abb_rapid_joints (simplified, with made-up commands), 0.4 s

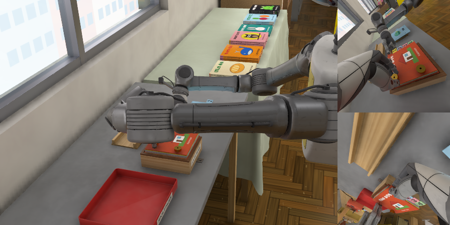R joints 34 42 -26 77 -81 78 -75, 625 -137 69, 0 100 -4, 0 -4 -100, 0, tips 18 46 133, 18 58 135, 7 49 68, -11 47 60. L joints 88 47 -100 88 -53 33 136, 605 15 94, 0 0 -100, -17 98 0, 16, tips 16 -34 134, 26 -65 134, 7 -67 135, -11 -46 60. Torso joints 649. Base. Camera 139 1069 816, 32 -82 -47, -94 -34 -5
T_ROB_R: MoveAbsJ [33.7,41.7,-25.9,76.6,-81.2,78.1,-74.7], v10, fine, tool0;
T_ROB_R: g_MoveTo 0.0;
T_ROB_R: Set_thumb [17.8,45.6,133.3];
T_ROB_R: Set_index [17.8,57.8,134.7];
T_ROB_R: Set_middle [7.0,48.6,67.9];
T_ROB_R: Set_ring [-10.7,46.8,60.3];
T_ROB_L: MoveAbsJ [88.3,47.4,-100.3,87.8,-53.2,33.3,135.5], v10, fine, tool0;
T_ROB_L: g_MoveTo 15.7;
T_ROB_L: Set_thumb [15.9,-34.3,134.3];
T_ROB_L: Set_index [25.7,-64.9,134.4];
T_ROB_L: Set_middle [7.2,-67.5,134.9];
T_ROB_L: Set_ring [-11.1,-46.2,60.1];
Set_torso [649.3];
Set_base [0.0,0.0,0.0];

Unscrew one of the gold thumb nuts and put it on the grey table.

T_ROB_R: Set_thumb [19.8,79.6,114.3];
T_ROB_R: Set_index [25.7,21.9,111.7];
T_ROB_R: Set_middle [6.9,48.3,67.6];
T_ROB_L: MoveAbsJ [89.3,48.0,-99.2,87.1,-51.9,35.8,134.4], v50, fine, tool0;
T_ROB_L: g_MoveTo 0.9;
T_ROB_L: Set_thumb [17.9,-50.3,129.7];
T_ROB_L: Set_index [24.5,-60.2,133.4];
T_ROB_L: Set_middle [6.4,-58.3,131.4];
T_ROB_L: Set_ring [-11.1,-46.0,60.4];
Set_base [-0.1,-0.2,0.0];
